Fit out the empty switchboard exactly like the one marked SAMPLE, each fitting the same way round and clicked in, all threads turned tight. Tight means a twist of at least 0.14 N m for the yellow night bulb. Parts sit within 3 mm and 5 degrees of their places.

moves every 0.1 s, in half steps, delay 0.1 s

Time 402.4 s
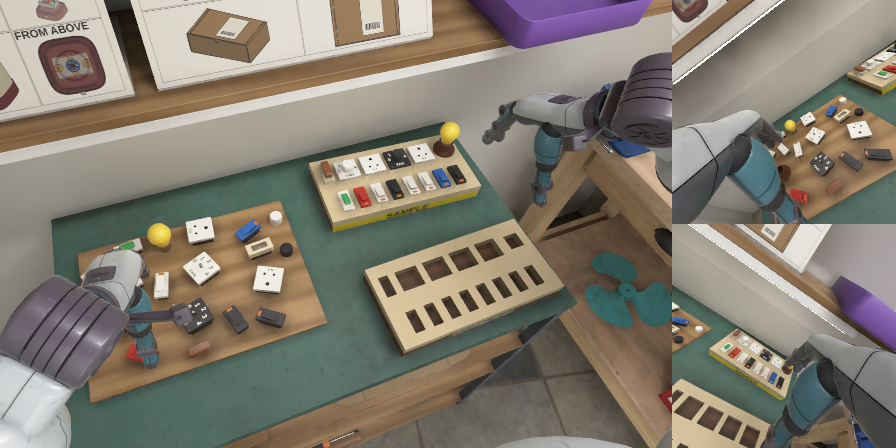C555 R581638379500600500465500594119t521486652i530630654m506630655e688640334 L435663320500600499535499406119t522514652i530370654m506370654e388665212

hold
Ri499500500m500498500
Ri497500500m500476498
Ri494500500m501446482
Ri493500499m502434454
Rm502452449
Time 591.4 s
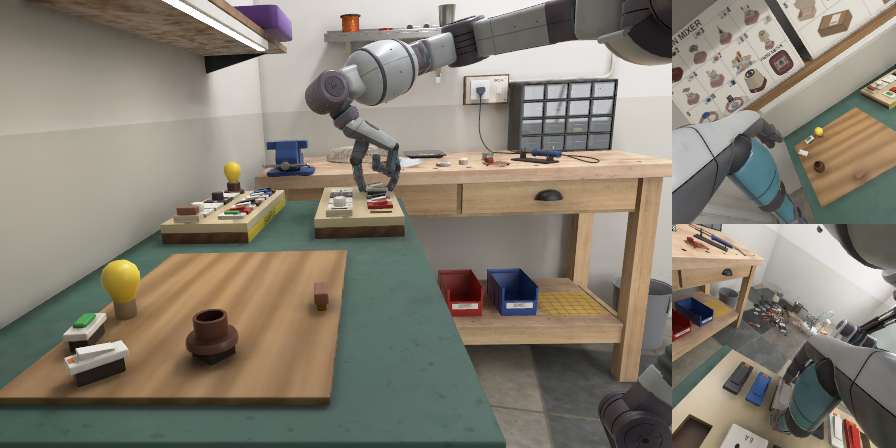C514 R523548539499600503600501495031t522522653i522591654m509556579e587462583 L500462354501600500600499493119t522514652i530370654m506370654e575477275

R498510505
R499506503
hold
R499506503
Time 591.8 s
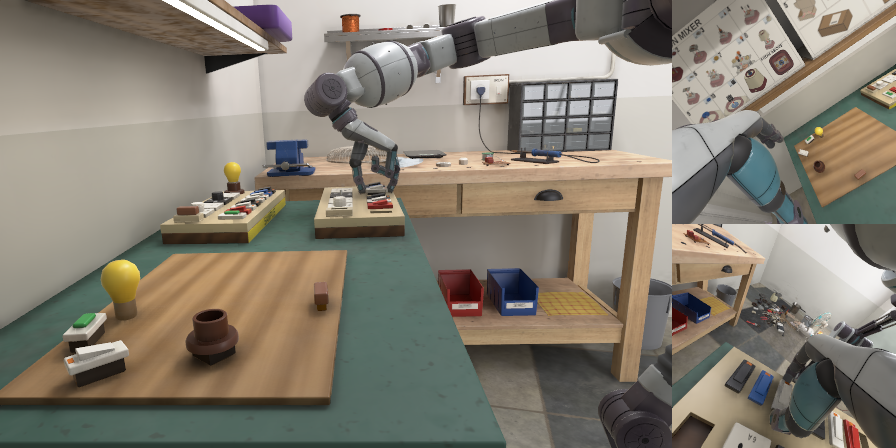C514 R522549539499600501600501495030t522523653i522591654m509556579e587463584 L500462353501600500600499493119t522514652i530370654m506370654e575477275

hold
Rt501515498i502487498
Rt500503500i500497500
R499504503t500499500i500501500
R499502503
Rt500499500
R500500500i500501500
R500492500t500496500i500503500
R500474500t500492500i500508500m500499505
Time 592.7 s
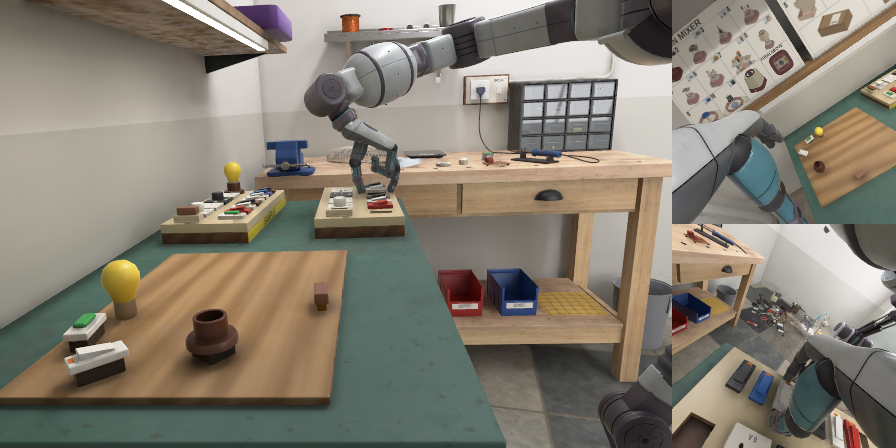C514 R522549539500600501600500495034t521520653i522594655m509556579e587463584 L500462354501600500600499493119t522514652i530370654m506370654e575477275

R498460501t500491500i500510500m500498509
R496460499501500502500t500494500i500507500m500498509e503482501
R485472499500500506500t500498500m500500507e500484500
R461486499499498515500m500500505e495488498
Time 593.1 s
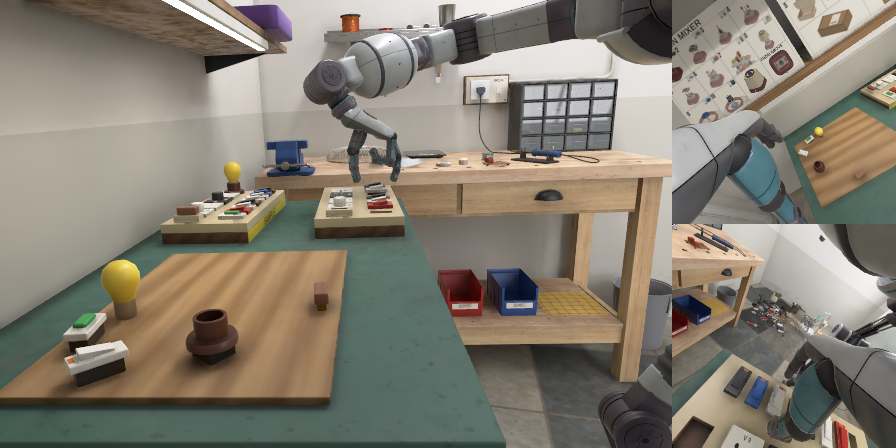C514 R522542539499600501600501495046t521512653i522603655m509554587e589461584 L500462354501600500600499493119t522514652i530370654m506370654e575477275

R447498499501498521500m500500504
R451502500500498519500
R468506500501500515500
R485514501501500508500
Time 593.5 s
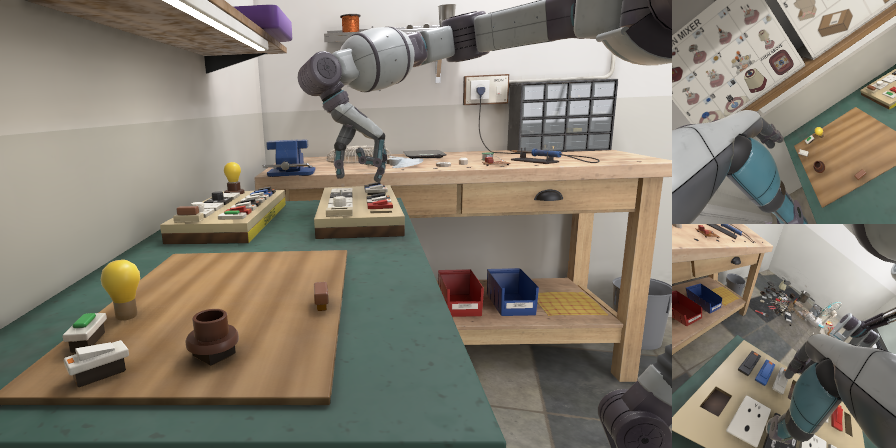C514 R511540539485599500599515496047t521512653i522603655m509554592e587459583 L500462354501600500600499493119t522514652i530370654m506370654e575477275

R498520501
R502524499
R500526500
R500528500i499505500
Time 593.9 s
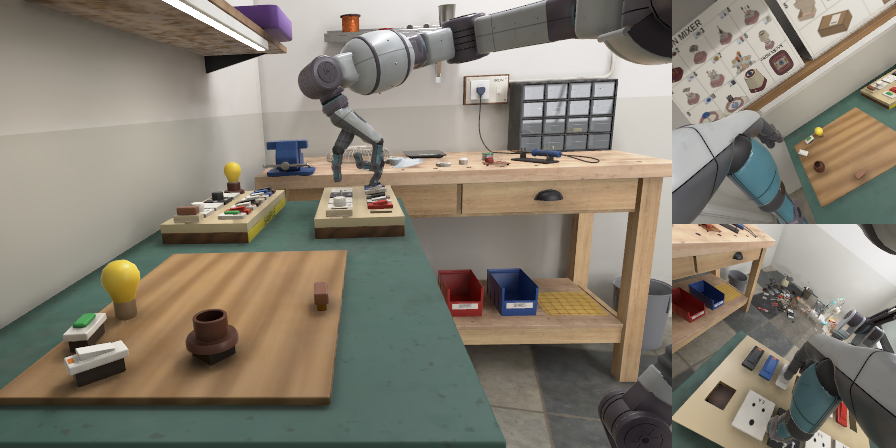C514 R511543539484599501599516496044t521512653i522599654m509554592e586460583 L501462353501600500600499493119t522514652i530370654m506370654e575477275

R498530501i499506501
Ri499506501
hold
Ri499507501
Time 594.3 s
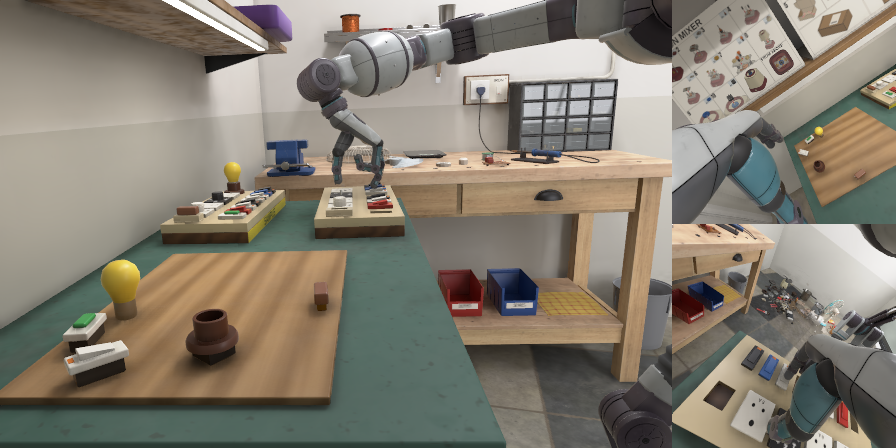C514 R511544539485599501599515496045t521512653i522600654m509554592e585461583 L501462353501600500600499493119t522514652i530370654m506370654e575477275

Ri499508500
R498522501i499509500
R498514501t500496500i499513500
R500504500t500493500i499518500
R499494498t500491500i499522499
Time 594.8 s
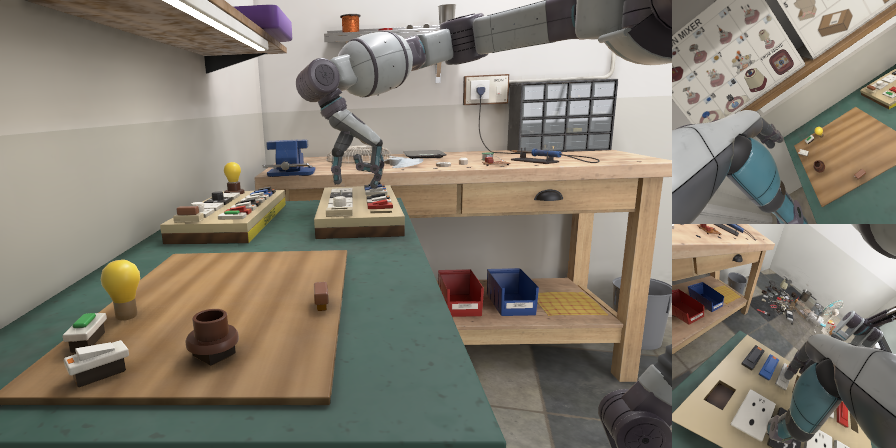C514 R510544539486599501599514497046t521511653i522602655m509554592e585461582 L501462353501600500600499493119t522514652i530370654m506370654e575478275

R498486488499506504500t500494500i499522498e503488501
R491476467499514503500i500516497e489486493
R479470440498522501500i501499500e470490481
R465484411500532500500i501490501e448500465
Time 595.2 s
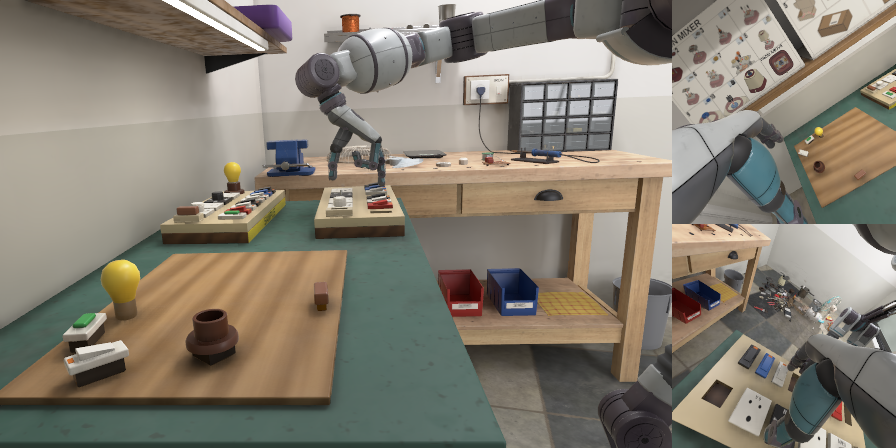C514 R509540536484599502598516492066t521503653i521625653m509554592e585459582 L500462354501600500600499493119t522514652i530370654m506370654e575477275

R454496391499540498500i500489501e435506455
R451502379499544496500e428510447
R451500377497546497500i500497500e435510448
R451500377497546499500e436510444
